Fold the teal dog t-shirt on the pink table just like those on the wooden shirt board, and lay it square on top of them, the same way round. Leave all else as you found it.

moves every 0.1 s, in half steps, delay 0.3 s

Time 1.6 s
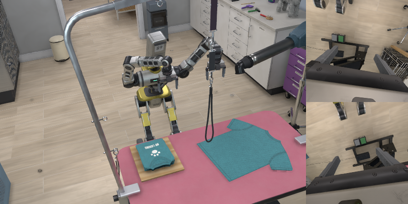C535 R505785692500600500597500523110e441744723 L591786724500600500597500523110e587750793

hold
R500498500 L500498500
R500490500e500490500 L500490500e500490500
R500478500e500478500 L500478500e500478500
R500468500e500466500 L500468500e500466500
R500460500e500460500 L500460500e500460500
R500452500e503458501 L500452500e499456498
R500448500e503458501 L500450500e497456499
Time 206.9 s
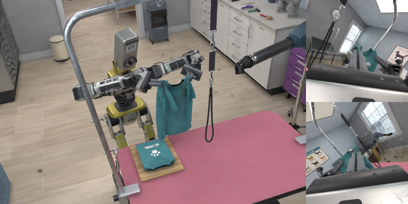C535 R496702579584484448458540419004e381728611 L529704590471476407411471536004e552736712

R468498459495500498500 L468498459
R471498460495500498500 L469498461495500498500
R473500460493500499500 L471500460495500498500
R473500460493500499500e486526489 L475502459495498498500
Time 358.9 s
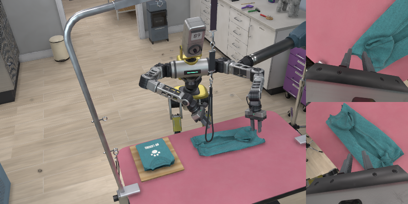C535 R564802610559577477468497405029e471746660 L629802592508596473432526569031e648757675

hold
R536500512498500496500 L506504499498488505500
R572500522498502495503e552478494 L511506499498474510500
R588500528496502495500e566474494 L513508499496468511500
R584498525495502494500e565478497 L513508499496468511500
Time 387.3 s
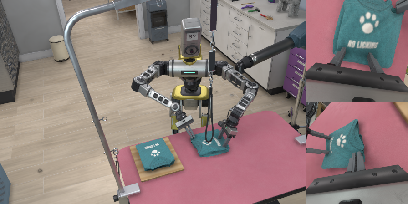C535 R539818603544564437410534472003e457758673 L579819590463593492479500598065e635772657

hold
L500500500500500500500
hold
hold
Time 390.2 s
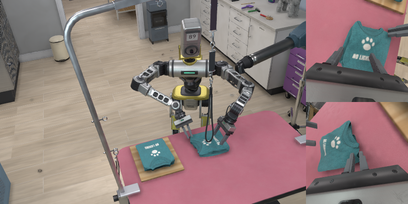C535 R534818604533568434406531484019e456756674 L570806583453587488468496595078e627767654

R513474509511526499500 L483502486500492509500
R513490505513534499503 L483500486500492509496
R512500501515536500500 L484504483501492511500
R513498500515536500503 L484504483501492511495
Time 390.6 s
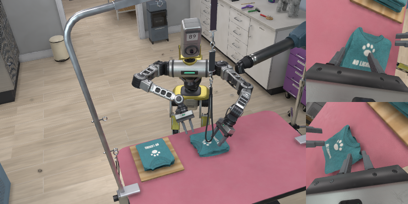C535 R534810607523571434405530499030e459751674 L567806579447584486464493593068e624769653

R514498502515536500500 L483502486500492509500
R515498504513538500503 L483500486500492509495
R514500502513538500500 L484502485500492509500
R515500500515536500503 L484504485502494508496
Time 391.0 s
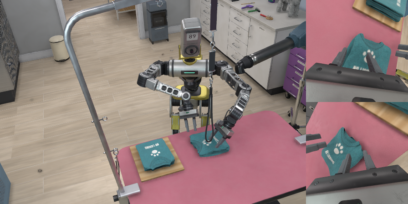C535 R537809608507578438408530527036e469749670 L563807576442580483459490591059e622770652

R517500499515536500500 L483502486501494511500
R518500501515536500503 L483502486501492511495
R520500500515536500500 L484504485500492509500
R517500499513534500500 L484502485500492509500
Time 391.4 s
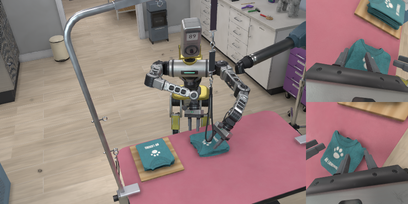C535 R540809608491584447419525554042e481749668 L560807573438576480455487588050e619772651

R511500499509520500500 L491502491
L497500497
hold
R497500499498500501500
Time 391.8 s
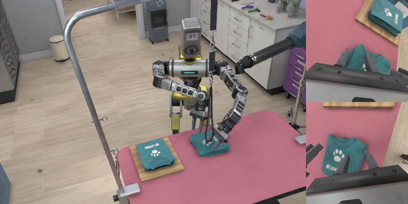C535 R544809608479590461437518575045e494751667 L556808570434571476451483585045e616773651

R499500498
hold
R501502502500500500505 L500502500
R502516504503500501500 L500516496
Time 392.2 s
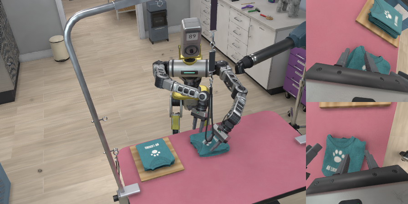C535 R544809608478590462439517577045e496751667 L555808570434571476451483585045e616773651

R503530507503500503506 L501530493500500500503
R505534506503500503500 L501534493
R504530505503500503500 L502530495
R502526504 L501526497
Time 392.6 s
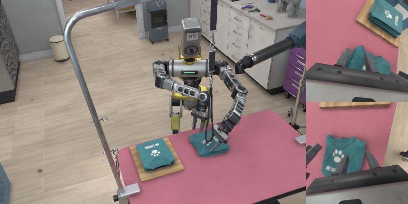C535 R545810608477590463439517577050e496752666 L556809569434571476451483585045e615774651

R501524502 L500524500
R499520498 L500520500
R501518497 L501516502
R502516495 L499514503
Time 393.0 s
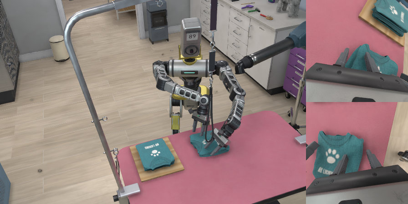C535 R545816610476590465439514578056e498755666 L556816568434571476451483585048e613777651

R502512495 L500512504
L499508503
R499502498
hold
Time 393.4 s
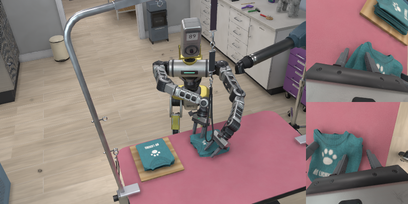C535 R546820609476590465439514578056e498758666 L556819569434571476451483585048e613778651

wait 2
L500500500
hold
R500502500 L500502500
R500504500500500500494 L500504500500500500495
R501504497
R503502497499500498489 L499502503500500500495
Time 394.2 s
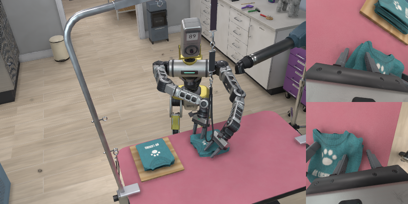C535 R546821609476590465439514578056e499758666 L556820569434571476451483585048e613779651

R505502496 L497500503
R505502496497500499495 L498500505503500501496
R505502496 L496502506
R503502497497500499492 L497502503500500500494
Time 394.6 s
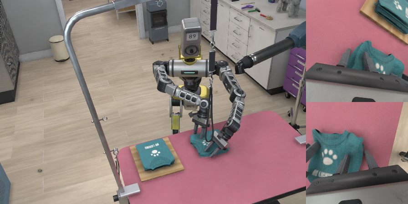C535 R546821608476590464439515578045e499758666 L556821569434571476451483585038e614779651

R505502496 L497502503500500500500
R503504497498500496496 L497502503500500500496
R505504496498500496500 L497502503
R504504494497500497493 L498502505502500499495
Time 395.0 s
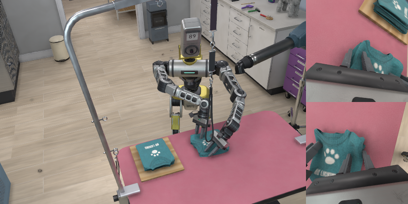C535 R547821607477590463439517577033e499759666 L555821570433571476451482585028e615780651

R504502494497500497500 L498502505
R503504497497500497495 L497500503501500502496
R504504494497500497500 L497500503501500502500
R504504494497500497494 L497502503502500499495
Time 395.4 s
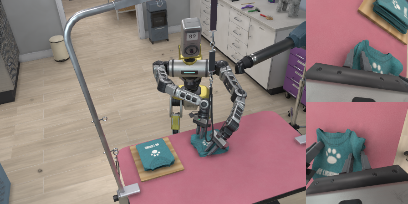C535 R548821606479589461439520577022e499759666 L554821571433571477451481585019e616780652

R504502494497500497500 L495502504502500499500
R503504497497500497494e498494501 L495502504500500500494
R504502494496500495494 L498502505501500502494
L499502503
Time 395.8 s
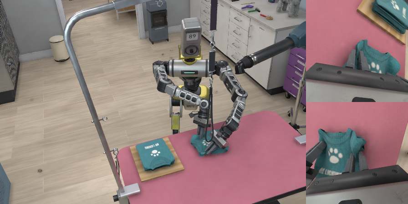C535 R548821605481589458440523577012e499759666 L554820572433571477451481585011e616780652

R501504497499498498500 L498502501
R501504497 L498502501
R501504497499500498500 L498502501500500500490
L500502500
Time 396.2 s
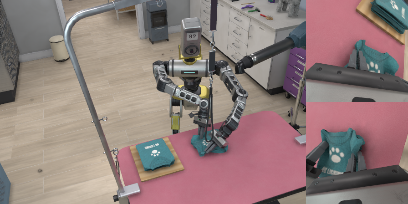C535 R549821604483588456441527576007e498758666 L553820573433570477451480585006e618780652

R499504498500500500500
hold
R499502498 L500500500
R502494499 L500492500
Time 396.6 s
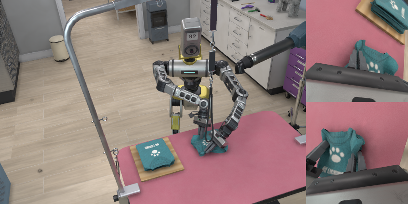C535 R549821604484588455440528575007e498758666 L553820573433570477451480585005e618780652

R502484499 L502482499
R502476499 L504476498
R500474500 L502474499
R501474502 L502472499
R501474502 L502474499
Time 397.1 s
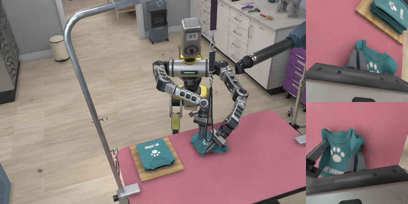C535 R550819604484588455440528575007e498757666 L554818573433570477451480585005e618780652

R503474501 L504474498
R503478501 L502476499
R503486501 L502484499
hold
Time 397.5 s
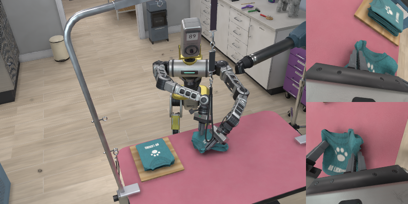C535 R550813605484588455440528575007e498754666 L554813573433570477451480585005e619777652

hold
hold
hold
hold
hold
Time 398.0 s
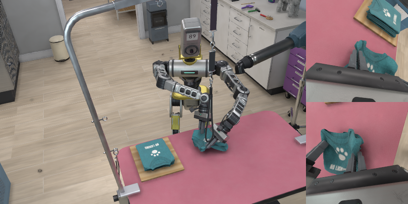C535 R550811605484588455440528575007e498753666 L554810573433570477451480585005e619775652

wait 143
R499482503499494503500 L506482504501496502500
R497464503498490505500 L513466505500490504500
R498456505498488505500 L517456508498486505500
R499458507500486504500 L513456509498486505500
R496458506498486505500 L511456510499488507500
R494456507498488505500 L508456512499488507500
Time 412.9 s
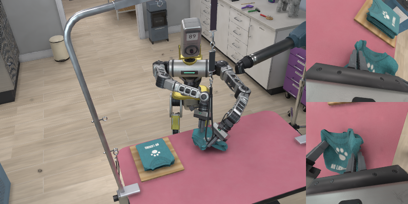C535 R550807605484587454437527573007e497750667 L556806573433569475448479583005e622774653

R493456510499488507500 L506454513498488505500
R492454510499486507500 L504454514498486505500
R487454510496480506500 L500452515498480505500
R483452512496472506500 L498452519497472508500e537470518
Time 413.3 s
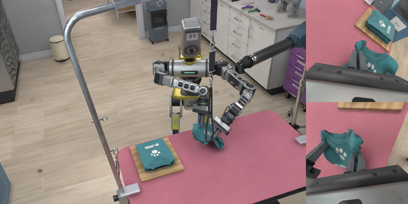C535 R549798606485586451430525566007e494745668 L558797575432566467441478578005e631772655

R475448512494470507500 L494448525495470509500
R466448513495470509500 L494448529495470509500
R462450513495470509500 L493450534494468507500
R458452515494470507500 L494450536495468509500
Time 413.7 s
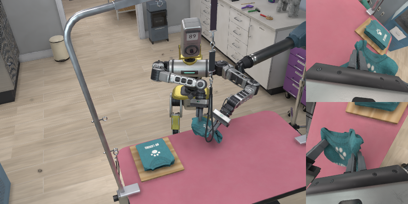C535 R547788609488584447419523555007e488739670 L558787579435562456431477569005e637767659

R456456515494468507500 L491454537497468508500
R456460515494468507500 L491462537497468508500
R457466513494468507500 L487468539494468507500
R457472513492468506500 L488470541492466506500
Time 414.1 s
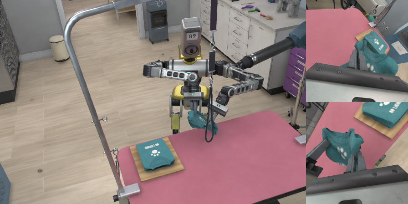C535 R539778612496581442408520534007e476734674 L557776586443556440419475553005e643761663

R458474515492466506500 L482472543491464504500
R456476515491466504500 L476474544491464504500
R454478514491466504500 L472478546492466506500e450472477
R452482515491466504500 L470480549490466507500e438468475
